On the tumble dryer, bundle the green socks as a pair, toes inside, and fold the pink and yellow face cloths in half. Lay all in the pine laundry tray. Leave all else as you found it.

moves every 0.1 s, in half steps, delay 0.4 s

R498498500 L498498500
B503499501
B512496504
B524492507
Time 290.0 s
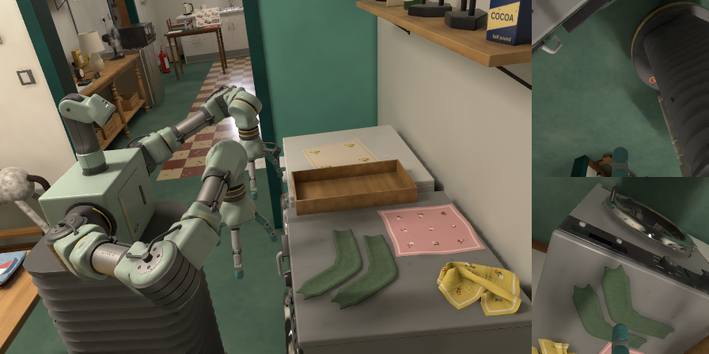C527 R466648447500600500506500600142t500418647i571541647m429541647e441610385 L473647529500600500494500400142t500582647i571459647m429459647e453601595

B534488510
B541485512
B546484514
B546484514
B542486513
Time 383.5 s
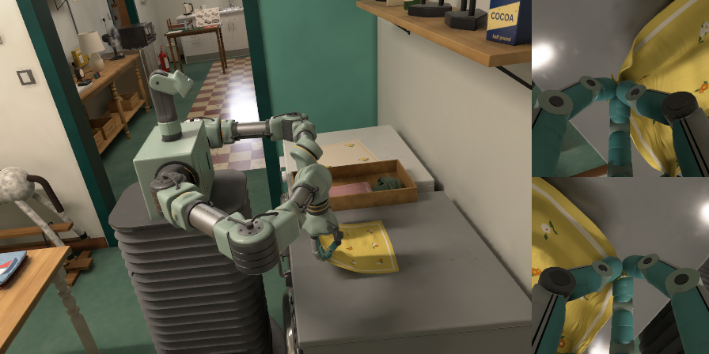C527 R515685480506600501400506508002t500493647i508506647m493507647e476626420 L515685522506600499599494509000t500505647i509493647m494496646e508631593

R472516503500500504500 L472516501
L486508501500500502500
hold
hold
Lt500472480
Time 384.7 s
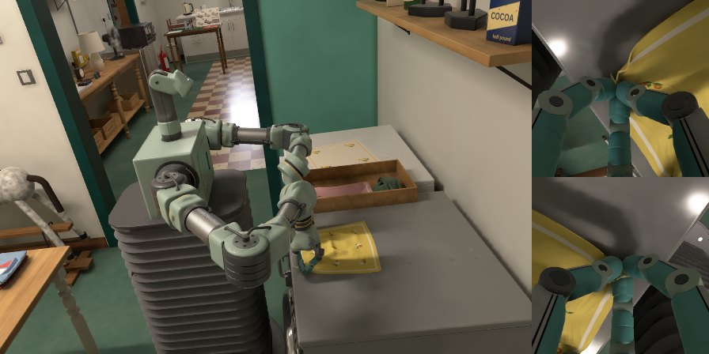C527 R503695480500600500400500508002t500493646i508506647m492507647e472631417 L502695522500600500600500509000t500505646i509493647m494496646e507640591

R536462496500476500500m496502500 L536462518500528500500t500503500i504498500m494496500e504466516
R540480496500468500500 L540480520500534500500m499499500e504482518
R544494493498464500500t500501500 L545494521500540500500
R548498493500462500500 L549498523500540500500
R550502493500464500500 L551502525500542498500
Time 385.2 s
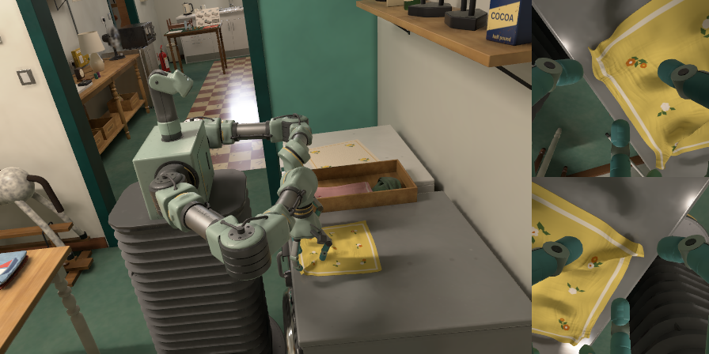C527 R505684479501600500400501504070t500457646i537521646m463521646e472625417 L505684523500600500600500505069t500543647i537479646m464479647e508631593

R550504493500464498500 L551502525498540498500
R548502493500466498500 L549502525498538500500
R544502493500468498500 L545502523500536500500
R538502494500472498500 L536502518500530500500
R530500495500478498500 L530500515500524498500
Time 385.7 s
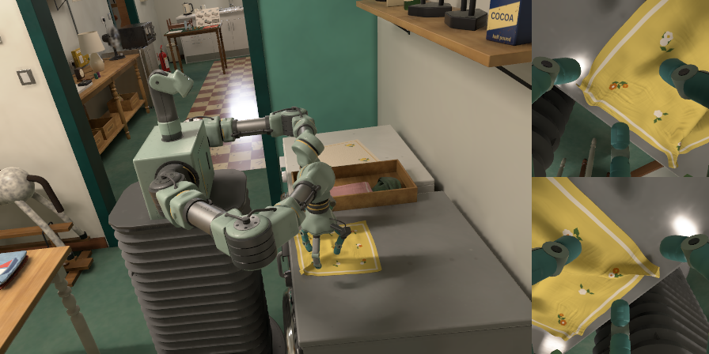C527 R516682478499600501403500477070t500457646i538522646m462521647e475622420 L515682527500600500597500475071t500543647i538478646m463478647e508627597

R516498498498486500500 L517498510500514498500
R506496499 L507498507500508498500
L500498504500502500500
hold
hold
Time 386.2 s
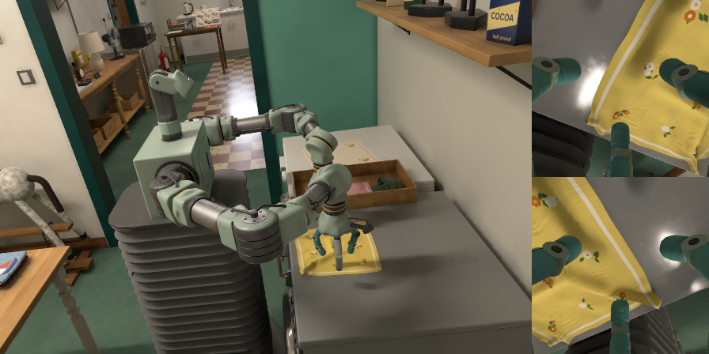C527 R526683476500600501411501454070t500457646i538522646m462521647e478621423 L525683532500600500587500451071t500543647i538478646m463478647e508625600

R494516505t500503500i498498500m503499500 L498516500t500496500i497501500m503502500
R493534507500502498500t500505500i496498500m504498500 L498534500t500495500i496502500m504503500
R493548507t500505500m504498500 L500548498t500495500i496502500m504503500
R495548507t500505500i496498500m504497500 L500548498t500495500i496502500m504503500
R496542504t500505500i496498500m504497500 L500542498t500495500i496502500m505502500
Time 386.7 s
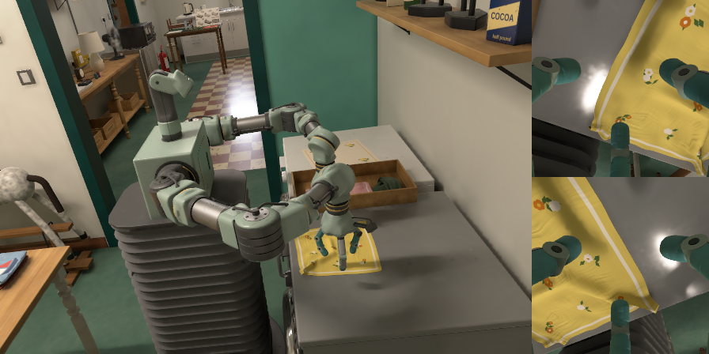C527 R527683475500600500412500452070t500457646i538522646m462521647e479621424 L527683533500600500585500448071t500543647i538478646m463478647e508624601

R497534506t500505500i496498500m504497500 L498534500t500494500i496502500m505502500
R497524506500502500500t500505500i496498500m505498500 L498524498t500494500i496503500m505502500
R497514506t500505500i496498500m505498500 L496516498500502500500t500494500i496503500m504503500
R497508506t500505500i496498500m505498500 L498508498t500494500i496502500m504503500
Rt500505500i496498500m504497500 L498502498t500494500i496502500m504503500
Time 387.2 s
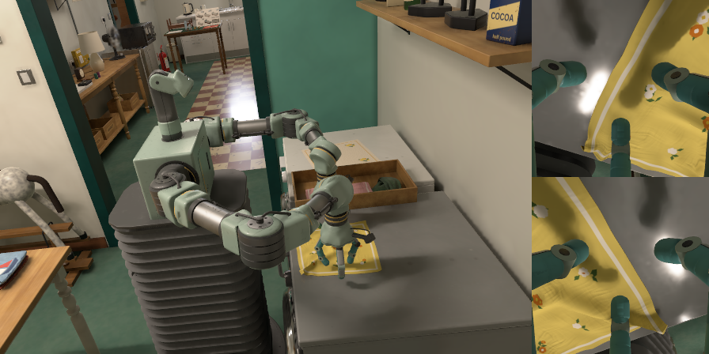C527 R526693476500600500412500453058t500464647i533519646m467518647e479626424 L527693532500600500585500448058t500536647i533481646m468482647e508631600

R498502504t500505500i497498500m504497500 L498502498t500495500i496502500m504503500
R500502504t500505500i497497500m503497500 L498502498t500495500i496502500m504502500
R501502506t500505500i497498500m503498500 L498502498t500495500i496502500m504502500
Rt500505500i496498500m503498500 L498502498t500495500i496502500m504502500
R496502504t500504500i496498500 L498502498t500495500i496502500m503502500
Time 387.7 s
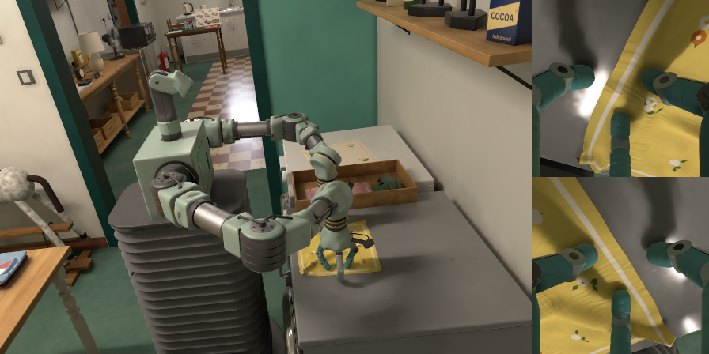C527 R526697477500600500412500453044t500472647i527516646m474516646e480628424 L527696531500600500585500447042t500527647i527484646m475485646e508633599

R496500504t500504501m503498501 L496502498t500496500i496502500m503502500
R497500506t500504501i496498501 L496502498500500500500t500496500i496503500m503502500
Rt500504500i496498500m503498500 L496502496t500496500i496503500
R499502506t500505500i496497500m504497500 Lt500496501i496503500m503502501
Rt500505500i495497500 L498502498t500497501i496502500
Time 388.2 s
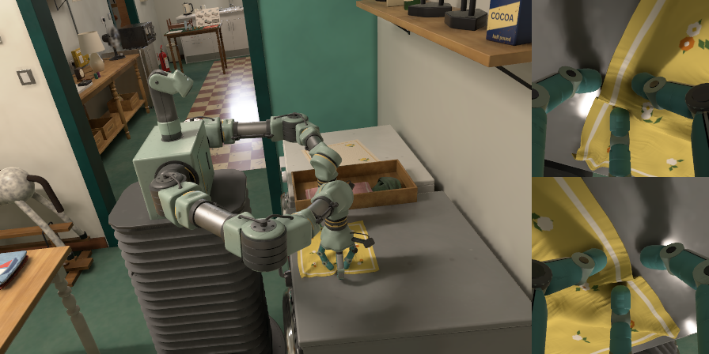C527 R526697478501600500412501453031t500479646i522513646m479512646e481629425 L527697530500600500585500447028t500518646i522487646m480488646e508633598

R496502504t500504500m503498500 L498502498t500496501i496502500m503502501
R496502504t500504500i496497500m503498500 L498502498t500496500i496502500m503503500
R497502506t500504501i495497500m503498501 L498502498t500495500i496502500m503503500
Rt500504501m503498501 L498502498t500496500i496502500m503503500
Rt500504500i495497500m503498500 Lt500496500i496503500m503503500
